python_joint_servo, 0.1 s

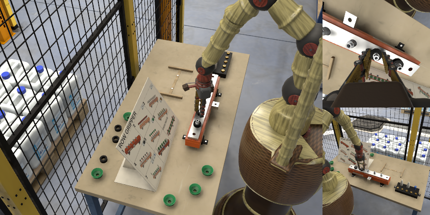R joints -8 2 44 113 1 20 139, 420 60 931, 1 0 -100, -75 67 -1, 32. Torso joints 303. Base. Camera -142 1054 2136, 44 -54 -72, -79 -61 -2
arm.servo_j([-0.145, 0.042, 0.766, 1.970, 0.012, 0.346, 2.434])
arm.gripper.move(0.032)
torso.move(0.303)
base.move(0.000, 0.000, 0.000)

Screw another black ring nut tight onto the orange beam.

arm.servo_j([-0.147, 0.039, 0.765, 1.976, -0.010, 0.349, 2.477])
arm.gripper.move(0.023)
